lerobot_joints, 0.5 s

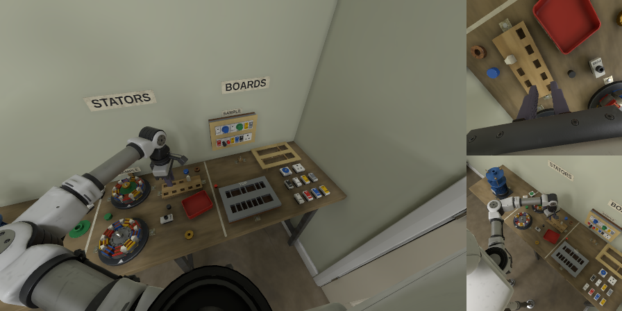R joints -61 90 91 102 90 89 62, 741 88 95, -1 0 -100, -97 23 1, 24. Torso joints 624. Base. Camera 249 -26 641, 69 -23 -68, -32 -95 0
{"j1.pos": -60.6, "j2.pos": 90.5, "j3.pos": 91.3, "j4.pos": 101.7, "j5.pos": 89.8, "j6.pos": 89.0, "j7.pos": 62.3, "grip.pos": 22, "t1.pos": 624.3, "forward.pos": 0.0, "left.pos": 0.0, "turn_left.pos": 0.0}

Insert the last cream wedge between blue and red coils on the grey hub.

{"j1.pos": -48.4, "j2.pos": 89.0, "j3.pos": 92.9, "j4.pos": 92.2, "j5.pos": 91.1, "j6.pos": 87.3, "j7.pos": 46.3, "grip.pos": 22, "t1.pos": 624.2, "forward.pos": 0.0, "left.pos": 0.0, "turn_left.pos": 0.0}
